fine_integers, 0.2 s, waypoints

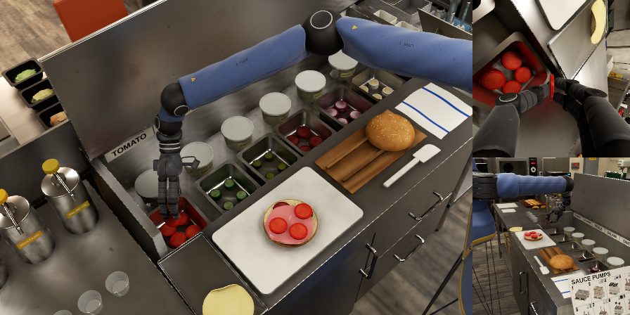R 943 71 169, -21 60 -77, -24 73 63, 4, tips 0 -13 177, 15 13 178, -15 13 178. Base. Camera 379 702 1369, 30 -57 -77, -92 -39 -7
94303,7084,16856,4574,-28189,-10085,361,0,-1306,17674,1517,1333,17824,-1517,1278,17836,0,0,0

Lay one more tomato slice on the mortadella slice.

92503,5706,20863,4835,-27604,-10872,0,0,-1114,17593,1517,1212,17789,-1517,1103,17760,2,1,-3
